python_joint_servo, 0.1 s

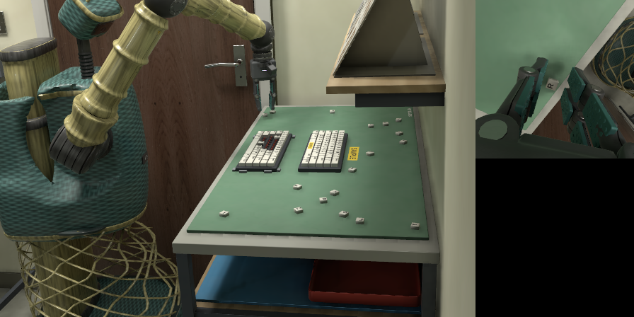R joints 145 6 57 102 -36 -66 145, 586 156 57, 0 0 -100, -98 -20 0, 30. Torso joints 359. Base. Camera 804 -1936 600, -14 93 -33, 99 13 -7
arm.servo_j([2.527, 0.104, 0.988, 1.788, -0.622, -1.146, 2.524])
arm.gripper.move(0.030)
torso.move(0.359)
base.move(0.000, 0.000, 0.000)

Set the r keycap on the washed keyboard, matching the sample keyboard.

arm.servo_j([2.531, 0.095, 0.971, 1.803, -0.615, -1.113, 2.562])
